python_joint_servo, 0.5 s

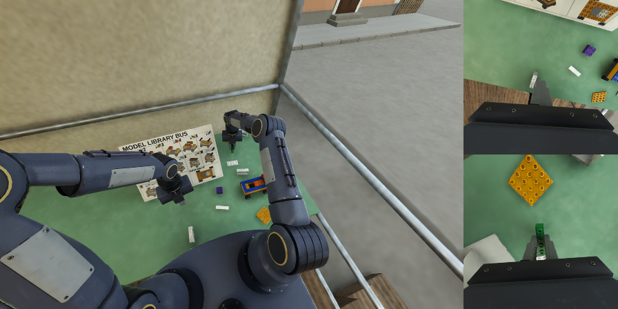R joints 8 73 3 46 -27 61 24, 656 -250 51, 1 0 -100, -31 -95 0, 15. L joints -24 31 2 119 -24 45 55, 344 69 192, -7 -1 -100, 15 -99 0, 0. Torso joints 537. Base. Camera 44 -26 804, 58 -21 -79, -34 -94 0
right.servo_j([0.137, 1.275, 0.054, 0.800, -0.464, 1.062, 0.424])
right.gripper.move(0.015)
left.servo_j([-0.424, 0.544, 0.037, 2.078, -0.425, 0.780, 0.962])
left.gripper.move(0.000)
torso.move(0.537)
base.move(0.000, 0.000, 0.000)

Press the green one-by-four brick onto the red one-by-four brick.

right.servo_j([0.275, 0.867, 0.089, 1.354, -0.529, 0.908, 0.282])
right.gripper.move(0.000)
left.servo_j([-0.414, 0.891, 0.156, 1.663, -0.052, 0.946, 1.200])
